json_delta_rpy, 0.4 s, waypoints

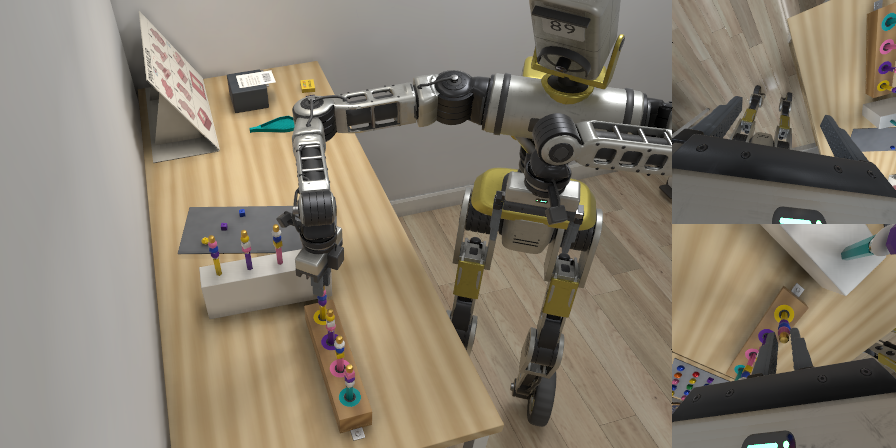R 446 -402 154, 0 0 -100, -99 15 0, 19. L 402 -33 340, 0 0 -100, 0 -100 0, 110. Base. Camera 1224 -125 1113, -69 -21 -69, -28 96 -2

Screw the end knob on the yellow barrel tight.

{"right": {"position": {"x": -0.3, "y": 0.0, "z": -0.2}, "rotation": {"roll": 0.1, "pitch": 0.1, "yaw": 52.5}}, "left": {"position": {"x": 0.0, "y": 0.0, "z": -0.2}}}
